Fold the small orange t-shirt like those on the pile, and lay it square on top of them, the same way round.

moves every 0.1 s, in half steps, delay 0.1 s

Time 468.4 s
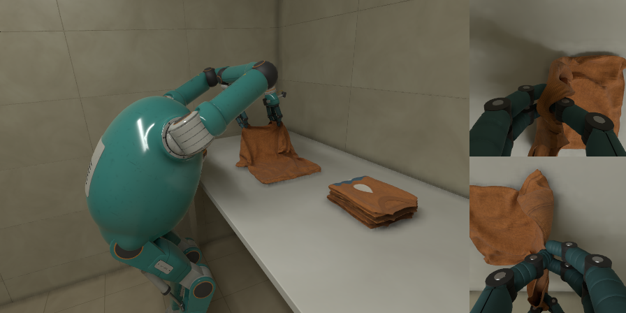C520 R511576560533594509462505592000t500497646i512506647m488504647e526517489 L550578571524597499539490408000t500506646i512494647m488495647e471523608

R486530531499500503500 L488530530495500504500e481512518
R486530531500500504500 L488528530495500504500e485516517
R488532530500500504500 L490528530
R488532529 L488528530497500503500
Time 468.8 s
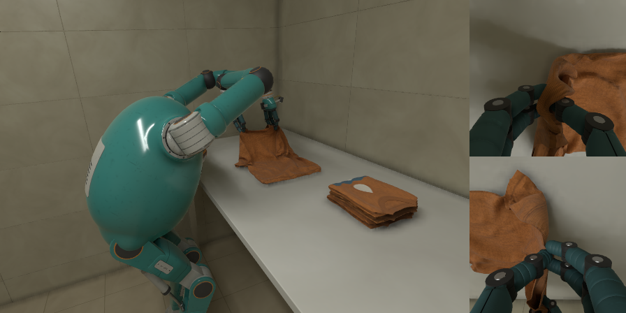C520 R508583567531595509461504592000t500497646i512506647m488504647e523522495 L547584577522597496539487409000t500506646i512494647m488495647e467526612

R488530529501500504500 L488528529497502503500
R488530530e485518521 L488528529497500503500
R488530530501500504500e483518522 L489528528497500503500
R488530529501500504500e483520522 L489528528497500503500
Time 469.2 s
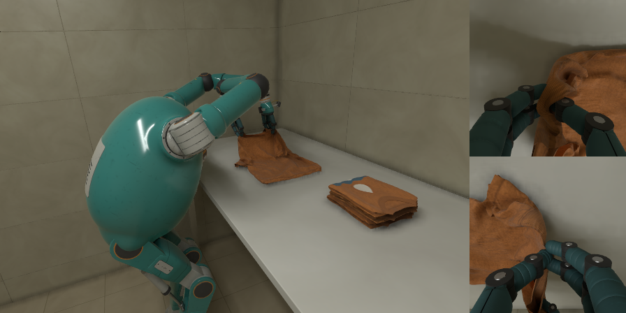C520 R506590573528595509461503592000t500497646i512506647m488504647e520527501 L545590584520598494539486409000t500506646i512494647m488495647e464530615

R489530526501500504500 L488528529497500503500
R489528526 L488528529497500503500
R487528527501500504500 L489526528497500503500
R489528526 L489526526
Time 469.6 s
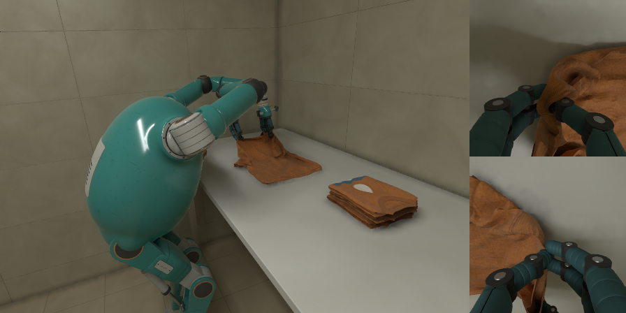C520 R503596580526596510461501592000t500497646i512506647m488504647e516531505 L542596590517598491539485409000t500506646i512494647m488495647e461533618

R491528525503498503500 L491524525499500503500
R489528526 L489524526499500503500
R489526526501500504500 L489522526499500503500
R490524523 L490520523499500503500
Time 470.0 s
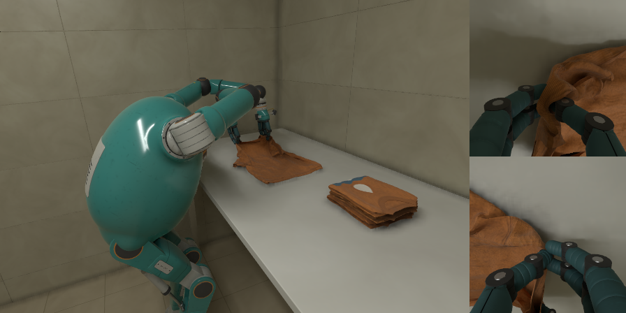C520 R501602585524596511460499592000t500497646i512506647m488504647e512537509 L540602596515598490539485409000t500506646i512494647m488495647e459536620

R489524521501500504500 L490520523499502503500
R491522521503500503500 L492520523499500503500
R491520521503500503500 L491518521499500503500
R491520521 L491516521499500503500
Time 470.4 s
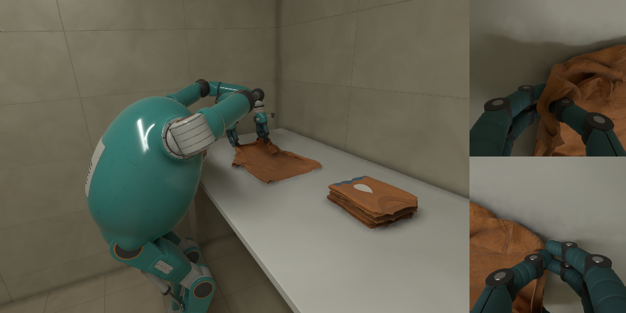C520 R498607590522597512460497592000t500497646i512505647m488504647e508541513 L538606601513599489539485409000t500506646i512494647m488495647e457538621

R492520518503500501500 L491516521
R492518518503500503500 L492516518499500503500
R491518516 L492514518
R493516516503498501500 L493512516
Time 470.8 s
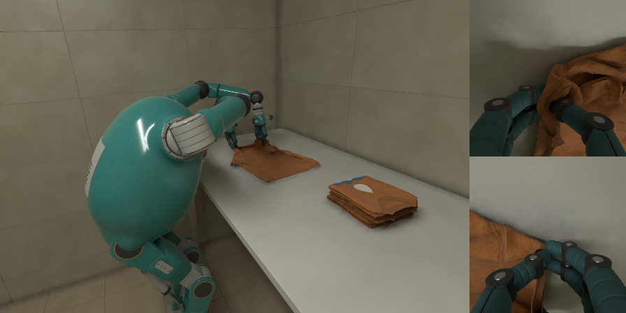C520 R497611595520597514460495592000t500497646i512505647m488504647e504545515 L536610605511599488539485409000t500506646i512494647m488495647e456540622

R494514513 L494510513
R497508508503500501500 L497506508
hold
hold
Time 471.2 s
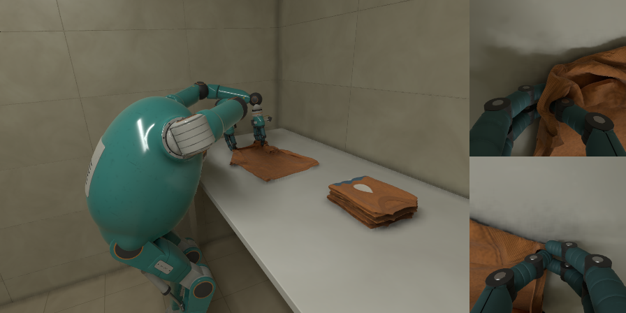C520 R495614598520597516460493591000t500497646i512505647m488504647e502548516 L534612608511599488539485409000t500506646i512494647m488495647e455541623

hold
hold
Rt500522486i500483491m500483491 L500500500498500501500t500477486i500518490m500517491
Rt500506494i500495496m500496496 Lt500493494i500504496m500503496
Rt500487499i500510499m500511499 Lt500511498i500488499m500487499
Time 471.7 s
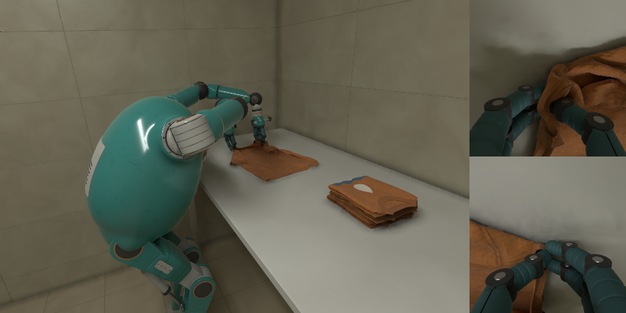C520 R495614598519597516460493591000t500497646i512505647m488504647e502548516 L534612608511599488539484409000t500506646i512494647m488495647e455541623

Rt500481500i500516500m500517500 Lt500518500i500482500m500482500
Rt500480501i500517501m500518501 Lt500520501i500481501m500481501
Rt500489501i500510501m500511501 Lt500512501i500489501m500489501
Ri500503500m500504500 Lt500504500i500496500m500496500
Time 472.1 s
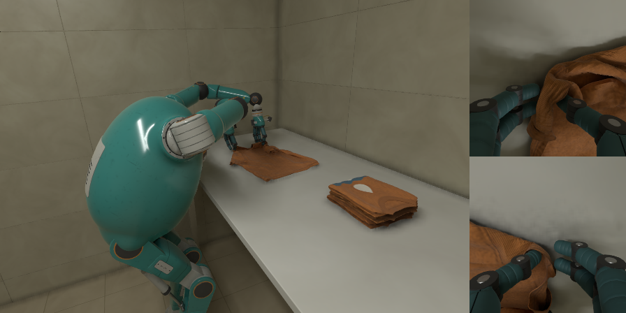C520 R495614598519597516460493591020t500481645i512518646m488518646e502548516 L534612608511599487539484409025t500521645i512480647m488480646e455541623

Rt500501500
Rt500501500m500499500 Lt500499500m500501500
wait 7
R498494501 L499494503
R497486503 L499486509
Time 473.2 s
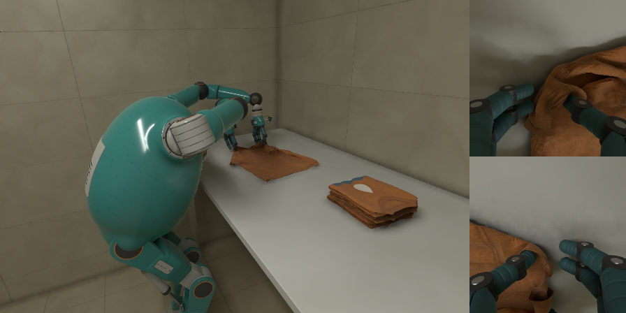C520 R495614598519597516460493591026t500478646i512521646m488521646e502548516 L534612608511599487539484409032t500525646i512476647m488476647e455541623

R496480506 L498480511
R497480503 L495480509
R498478501 L496480506501500502500e499484496
R498478501 L498478505
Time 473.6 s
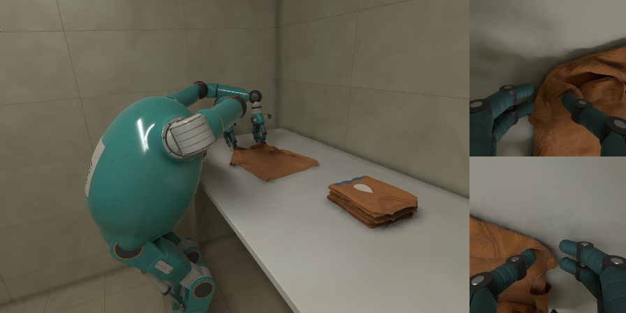C520 R495611598519597516460493591026t500478646i512521646m488521646e501546517 L534609610511599487539484409032t500525646i512476647m488476647e454539623

R498478501 L499476503503502501500
R498480501 L497478503
R500478500 L499476503503500501500
R499478498e496478501 L499476503
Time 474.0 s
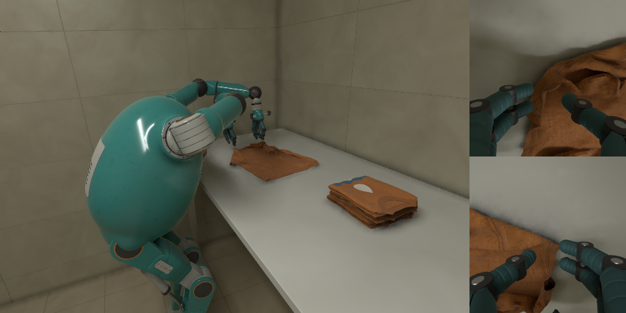C520 R494606598519597516460493591026t500478646i512521646m488521646e500544517 L533604611510599489539486409032t500525646i512476647m488476647e453536623

R499478498e497478499 L501476502503500501500
R497476499e498486501 L501476502
R497482499 L500482500
hold
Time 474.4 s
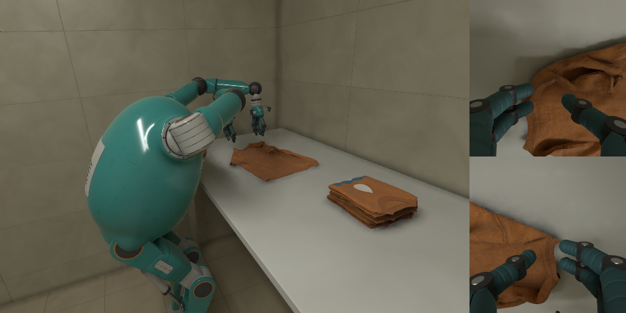C520 R494601598519597516460493591026t500478646i512521646m488521646e500540516 L533599611509599490539487409032t500525646i512476647m488476647e453535622

hold
hold
R505484485497496499500t500496500i500504500m500504500 L501482497503494501500t500504500i500496500m500496500
R510468470496490500500t500487500i500512500m500513500 L502462493505486502500t500513500i500488500m500487500
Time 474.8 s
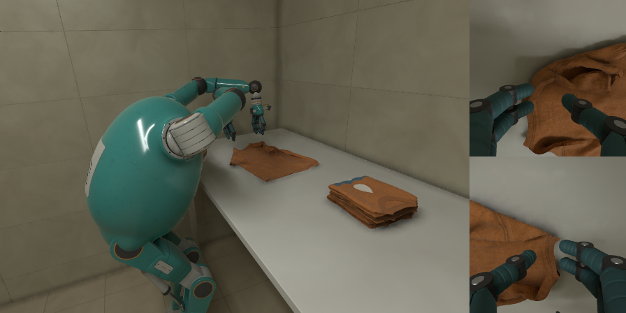C520 R494600598519597516460493591026t500478646i512521646m488521646e500539516 L533597611509599490539487409032t500525646i512476647m488476647e453534622

R515456462494488500500t500480500i500520500m500521500 L502450489505482502500t500520500i500480500m500479500
R517456457494488500500t500475500i500525500m500526500 L502450489504482505500t500525500i500475500m500475500
R518456452494486500500t500478500i500523500m500523500 L502454489504480505500t500519500i500480500m500480500
R521458449493484498500 L502460489505478502500
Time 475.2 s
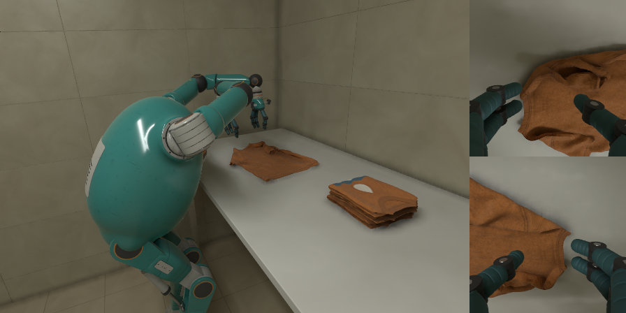C520 R497591590519597514453497588063t500459646i512539647m488540647e508533511 L533588610508600495550491414069t500544646i512458647m488458647e454530621

R524462446491480499500e542466460 L501466487503476503500
R523468444492476501500 L499472487501474502500
R526472440492474501500 L501474487501472502500
R529476437491472499500 L500478485501470502500
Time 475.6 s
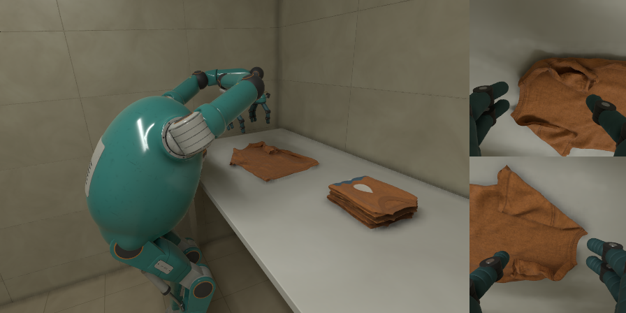C520 R501583578517598511440501580091t500445646i512554647m488554647e518526502 L534580607507600498565494424091t500554646i512446647m488446647e456526619

R530476434491468499500 L500478483503470501500
R530476434492468501500 L500482483503470501500
R532478434492468501500e540488443 L500484483501468502500e503482490
R534482433489466500500e538490442 L500486483500468500500
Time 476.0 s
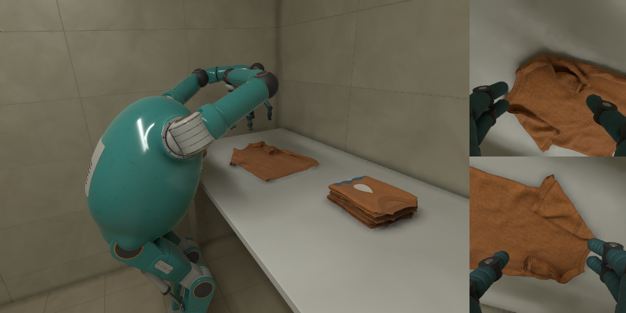C520 R508578564515598509423506564092t500445646i512554647m488554647e529524491 L533575604506600501581496441091t500555646i512446647m488446647e457524617

R534486433489466500500e536496443 L498488484500468500500
R535490437492468501500e534500444 L498490484500468500500
R540496437492466501500e533506442 L498492484500468500500
R541498439494466500500e531508441 L496494484498468501500
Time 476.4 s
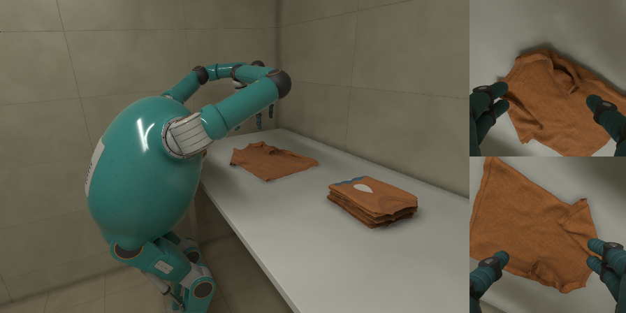C520 R515575549513599506410509542092t500445646i512554647m488554647e537523477 L533573600505600502593496462091t500555646i512446647m488446647e457520615

R539500442494468500500e528510440 L494496485498468501500
R540500443494468500500e524510441 L496494484499468498500
R541502445496468500500e522510440 L496494484499470498500
R540502450496468501500 L495496487498470501500
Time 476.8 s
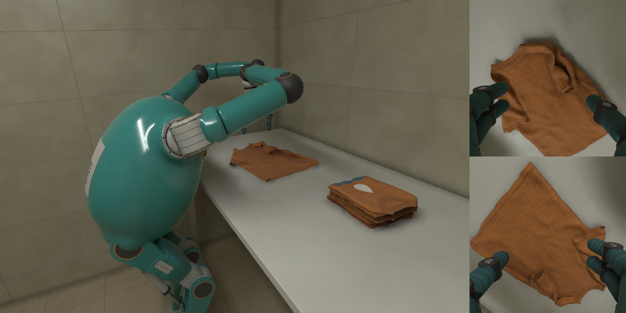C520 R524575536511599505402510517092t500445646i512554647m488554647e543525464 L532571596505600503599496486091t500555646i512446647m488446647e457519615

R539502452496470501500 L495498487498472501500
R540504454496472500500 L495498487497474499500
R539504457496472500500 L495496487499474498500
R536506460494474502500 L493496488500476500500
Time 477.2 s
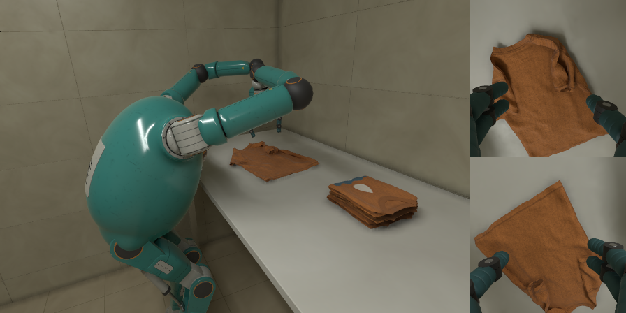C520 R532575526510599505401510494092t500445646i512554647m488554647e547528452 L531571593505600502600495508091t500555646i512446647m488446647e457518614

R534506465496476501500 L493498488498478501500
R531506469497478499500 L494500491498480501500
R528504472497482499500e501502470 L495500493499482498500
R525504477496484501500e501502474 L496500491499484498500
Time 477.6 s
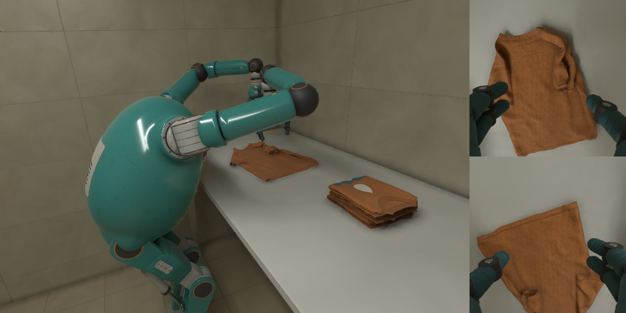C520 R540576518508600504404509475092t500445646i512554647m488554647e548531443 L530570591504600502597495525091t500555646i512446647m488446647e457517614

R515502488498490501500e500502485 L498500494
R505502496
hold
hold
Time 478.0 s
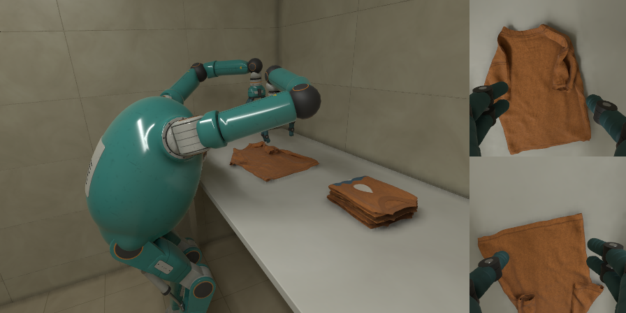C520 R543577514508600503406508468092t500445646i512554647m488554647e548531440 L529570590505600502595494532091t500555646i512446647m488446647e456517614

R488500513t500506500i500496500m500496500 L504508500t500495500i500503500m500503500
R479502528501500502500t500513500i500488500m500488500 L510514498t500487500i500511500m500511500
R472504539503500501500i500488500 L513520499499500503500m500511500
R469506542503498503500i500488500m500488500 L514524499i500511500m500511500
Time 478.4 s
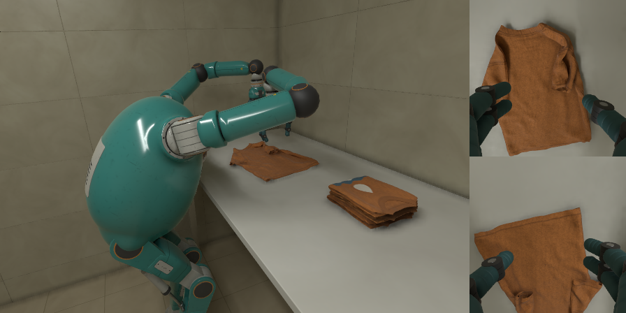C520 R540577518507600503406508468077t500453646i512547647m488548647e549531443 L531572590505600502595495531078t500547646i512452647m488452647e457517614

R466510545503498503500i500489500m500489500 L516526498498502501500i500511500m500512500
R463512549503500503500t500503500i500495500m500495500 L516528498497502499500t500498500i500505500m500505500
R462514551503500503500t500504500i500495500m500495500e494502550 L516530498496502501500t500496500i500505500m500505500
R460518552503498503500e492502550 L516532496i500504500m500503500
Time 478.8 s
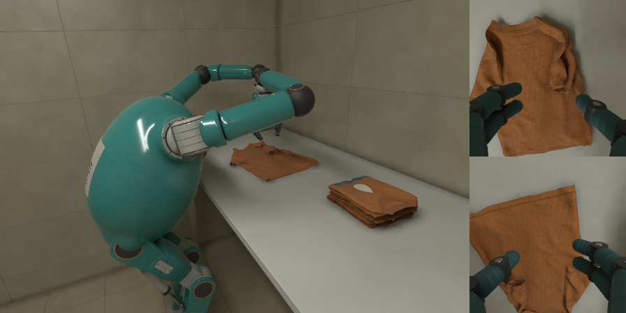C520 R532580529505600506406507467061t500459646i512537647m488537647e548532452 L534578589504600500595496531062t500542646i512462647m488463647e461520613

R459520555503498503500t500505500 L515534494498502501500t500495500
R459524555503498503500t500503499i500498500m500498500 L516536496498502501500t500497499i500503499m500503499
R460524557505498502500t500508498i500494499m500493499 L513536495497502499500t500492499i500506499m500507499
R462526556505498502500t500501500i500499500m500499500 L510536494497502499500t500499500i500500499m500501500
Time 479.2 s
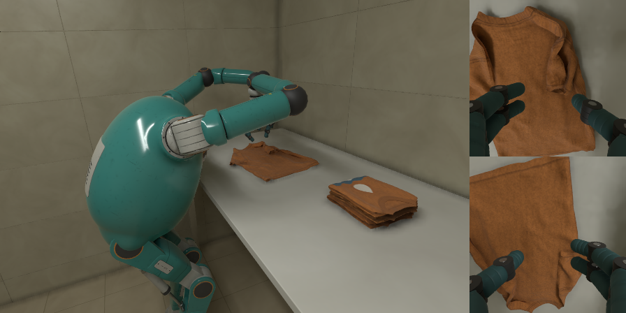C520 R524584541503600508406505466054t500464646i512534647m488535647e546534464 L537586588502600499596498529053t500536645i512466647m488466646e464523613

R464528555504498505500i500501500m500501500 L510536492498502501500i500499500m500499500
R465530552 L510536492t500502500
R466534550504500505500e481514546 L508536493498500501500m500498500
R467536547504498505500 L506534493e507508497
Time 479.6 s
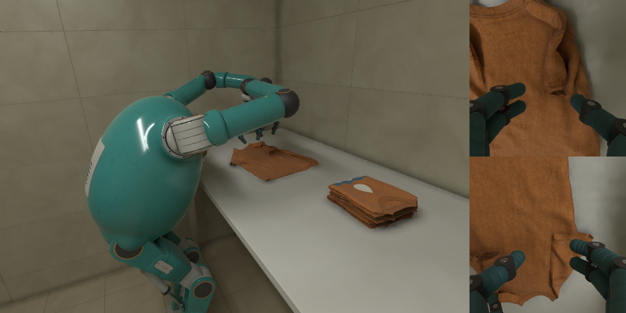C520 R515591553500599510406504465052t500464646i512534646m488534647e542538476 L539594586502600497596499528052t500535645i512466646m488466646e467527612

R470538544502498506500 L506534493498502501500
R474538543 L506530493
R477540539501500504500 L505530496
R479536534503498503500 L503526497
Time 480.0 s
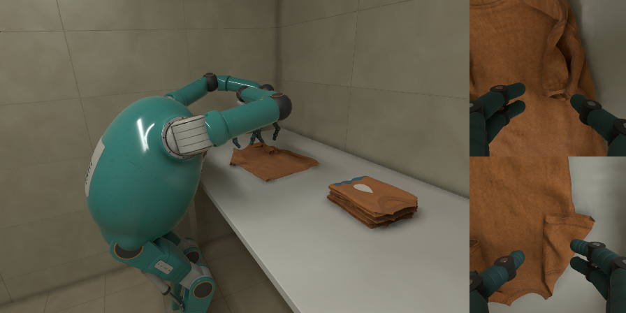C520 R509599562497599511407501464053t500464646i512534646m488534647e538542485 L541601585501600496596500527052t500535645i512466646m488466646e470529611

R483532528 L502524495
R485526523501500502500 L502520495498502501500
R491516514501500502500 L501512497
hold
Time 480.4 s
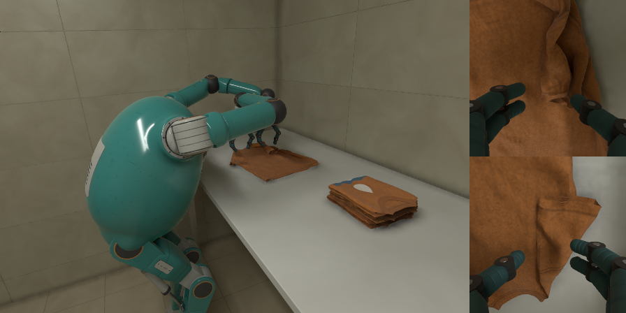C520 R505605568495599512407499464053t500464646i512534646m488534647e535547491 L541606584501600495596500527052t500535645i512466646m488466646e471532611

hold
hold
hold
Rt500505500i500496500m500496500
R500504500i500495500m500495500 L501502502
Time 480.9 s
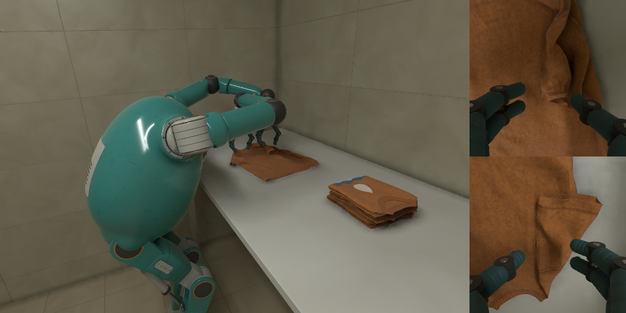C520 R505606568495599513407500463053t500464646i512534646m488534647e534548491 L541606584501600495596500527052t500535645i512466646m488466646e471532611

R502508499498500501500t500506500m500495500 L501506502
R502510499t500505500i500495500m500495500 L501510502
R502510499496502501500t500504499i500497500m500497500 L501512502
R502510499t500510497i500493498m500493498 L501510502502500499500
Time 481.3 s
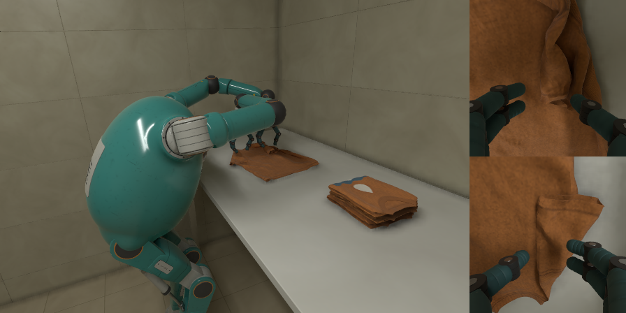C520 R506607568494599512407499464042t500470646i512529647m488529647e534549491 L541607584501600495596500527052t500535645i512466646m488466646e471533611

R502512499496500501500t500503499i500498500m500498500 L501510502
R504512499t500499500 L501510502
R502512499499502503500t500496501i500502501m500502501 L501512502
R502510499499502503500t500497501 L501510502
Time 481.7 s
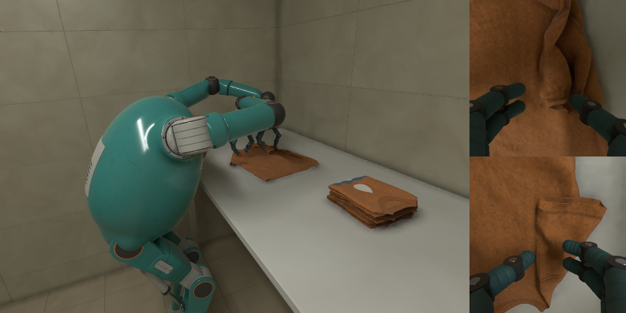C520 R506609568493599509407497464033t500475644i512525646m488525646e534550492 L542609585501600496596500527052t500535645i512466646m488466646e472534611

R502510499496500501500 L501510502
R502512499 L499510503
R503512501496502501500 L499510503
R503510501 L501510502
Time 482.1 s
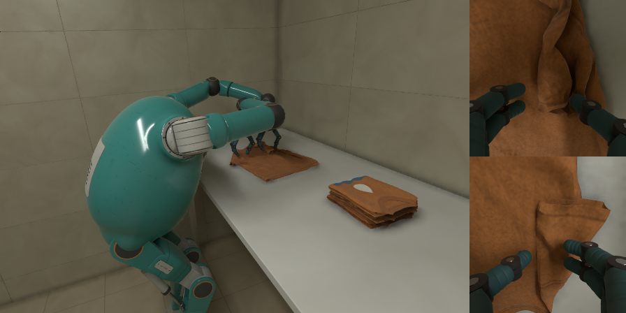C520 R507612568492599508407496465037t500472645i512526646m488526647e534552492 L542612585501600496596500527052t500535645i512466646m488466646e472535611

R502510499498500501500 L501512502
R504512499496500501500 L501512502502500499500
R504512499 L501510502
R502510499498502501500 L501508502
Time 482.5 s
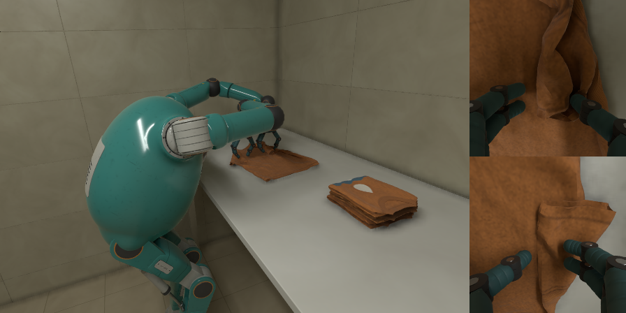C520 R507614568491599505406494466037t500472645i512526646m488526647e533553493 L542614586502600497596499527052t500535645i512466646m488466646e472536611

R502508499498502501500 L501508502
L500506500
R500502500
hold
